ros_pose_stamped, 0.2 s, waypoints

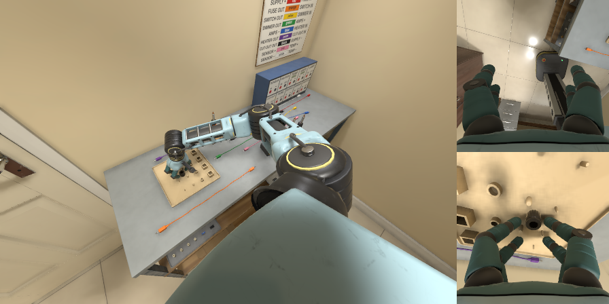R 522 -227 29, 25 1 -97, -6 100 0, 33, tips 19 -25 131, 19 24 131, -19 25 131, -19 -25 131. L 391 270 327, 0 0 -100, 0 -100 0, 112, tips 19 66 131, 19 -66 131, -19 -66 131, -19 66 131. Base. Head -52 50. Camera 102 -60 618, 40 -51 -76, -78 -62 0
right_pose: {position: {x: 0.5218, y: -0.2274, z: 0.0294}, orientation: {x: -0.031, y: 0.992, z: 0.003, w: 0.124}}
right_gripper: {position: 0.0332}
right_thumb: {thumb_x: 0.0187, thumb_y: -0.0250, thumb_z: 0.1312}
right_index: {index_x: 0.0186, index_y: 0.0245, index_z: 0.1309}
right_middle: {middle_x: -0.0186, middle_y: 0.0247, middle_z: 0.1310}
right_ring: {ring_x: -0.0186, ring_y: -0.0248, ring_z: 0.1311}
left_pose: {position: {x: 0.3907, y: 0.2696, z: 0.3273}, orientation: {x: 1.000, y: 0.000, z: -0.001, w: 0.000}}
left_gripper: {position: 0.1117}
left_thumb: {thumb_x: 0.0186, thumb_y: 0.0661, thumb_z: 0.1310}
left_index: {index_x: 0.0186, index_y: -0.0661, index_z: 0.1310}
left_middle: {middle_x: -0.0186, middle_y: -0.0661, middle_z: 0.1310}
left_ring: {ring_x: -0.0186, ring_y: 0.0661, ring_z: 0.1310}
base: {forward: 0.0000, left: 0.0000, turn_left: 0.000}
head: {pan: -0.901, tilt: 0.864}

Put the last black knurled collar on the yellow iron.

right_pose: {position: {x: 0.5214, y: -0.2271, z: 0.0283}, orientation: {x: -0.031, y: 0.992, z: 0.003, w: 0.124}}
right_gripper: {position: 0.0153}
right_thumb: {thumb_x: 0.0187, thumb_y: -0.0170, thumb_z: 0.1307}
right_index: {index_x: 0.0186, index_y: 0.0165, index_z: 0.1304}
right_middle: {middle_x: -0.0186, middle_y: 0.0162, middle_z: 0.1305}
right_ring: {ring_x: -0.0186, ring_y: -0.0163, ring_z: 0.1306}
left_pose: {position: {x: 0.3908, y: 0.2696, z: 0.3272}, orientation: {x: 1.000, y: 0.000, z: -0.001, w: 0.000}}
base: {forward: 0.0000, left: -0.0001, turn_left: 0.000}
head: {pan: -0.899, tilt: 0.865}
